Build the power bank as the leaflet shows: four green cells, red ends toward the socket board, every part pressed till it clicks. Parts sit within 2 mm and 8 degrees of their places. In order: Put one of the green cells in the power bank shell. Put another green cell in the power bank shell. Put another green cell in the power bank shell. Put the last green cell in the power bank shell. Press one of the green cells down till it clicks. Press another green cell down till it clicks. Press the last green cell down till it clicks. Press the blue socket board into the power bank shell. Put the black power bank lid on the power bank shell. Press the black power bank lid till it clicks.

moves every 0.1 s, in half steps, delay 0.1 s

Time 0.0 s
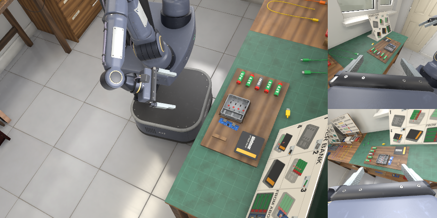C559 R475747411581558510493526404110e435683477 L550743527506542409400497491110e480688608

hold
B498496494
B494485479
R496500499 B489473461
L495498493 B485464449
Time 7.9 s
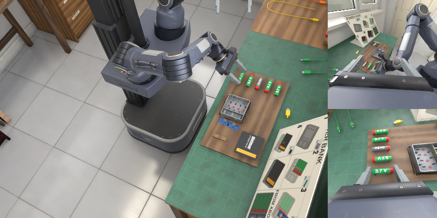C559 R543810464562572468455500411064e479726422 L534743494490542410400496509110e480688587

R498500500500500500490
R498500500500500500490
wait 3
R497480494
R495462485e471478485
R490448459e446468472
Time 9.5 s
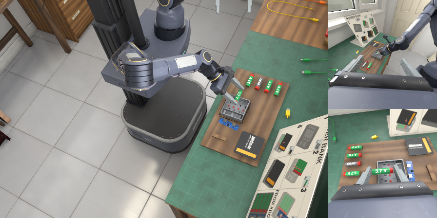C559 R536799431563571468455500411064e449714409 L534743494490542410400496509110e480688587

hold
hold
hold
R517504491
R533508481502500500500
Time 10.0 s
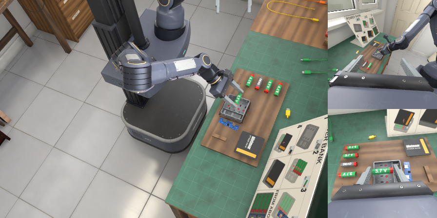C559 R536800429563571468455499411064e448716408 L534743494490542410400496509110e480688587

R533516479
R524520485502502500500
R513520493
R502518498
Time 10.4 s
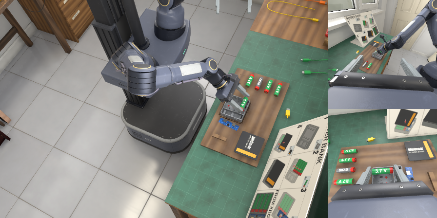C559 R542804425563571468454501411064e451720406 L534743494490542410400496509110e480688587

R496516501
R498510500500500500510
R498504500500500500508
hold
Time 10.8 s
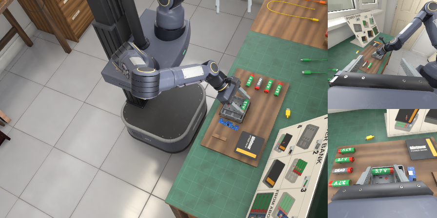C559 R543807425562571468454501411064e453722405 L534743494490542410400496509110e480688587

R498498502
hold
hold
hold
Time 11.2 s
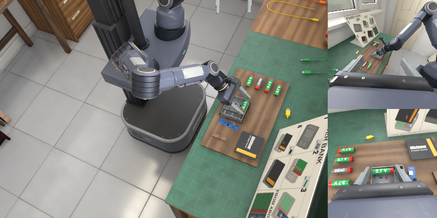C559 R543807425562571468454501411072e453722405 L534743494490542410400496509110e480688587

hold
R499478504498498500508
R500458512493492503500
R503452526472468516500
R505460536453442530500e507458537
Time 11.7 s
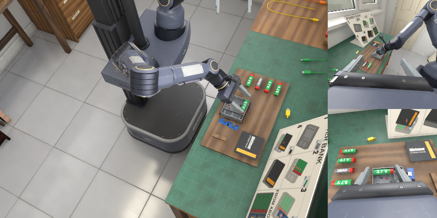C559 R543802427563571468459496409080e452717409 L534743494490542410400496509110e480688587

R506468542442428536500e513466536
R506478544440426536500
R507486546439424534500
R507492546441426534500
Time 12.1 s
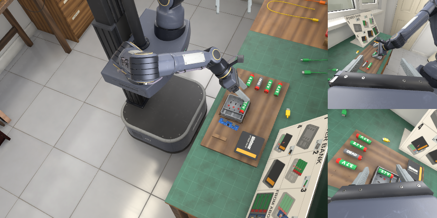C559 R544797434560574469505458409080e455711415 L534743494490542410400496509110e480688587

R505498548441424534500
R505502548444424535500
R507504546444422535500e529500521
R506504544445424533500e528504519
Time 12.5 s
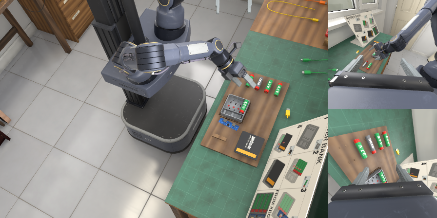C559 R546796445558576471564436459080e462709422 L534743494490542410400496509110e480688587

R504508544445422533500e529504521
R504512544445420533500
R506514540445420531500
R505516538447420531500
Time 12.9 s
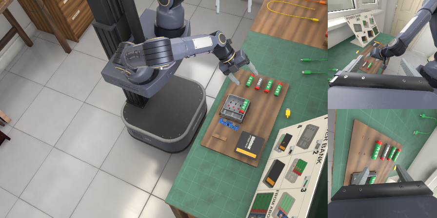C559 R548798454555578472583451527080e468709427 L534743494490542410400496509110e480688587

R505520534449420530500
R503522528451422530500
R500520518460438524500e522512508
R498516509471454518500
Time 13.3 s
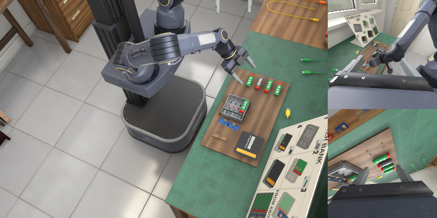C559 R549803461553580474558488580080e473711431 L535743494490542410400496509110e480688587

R498510502483474509500
hold
hold
R498498500
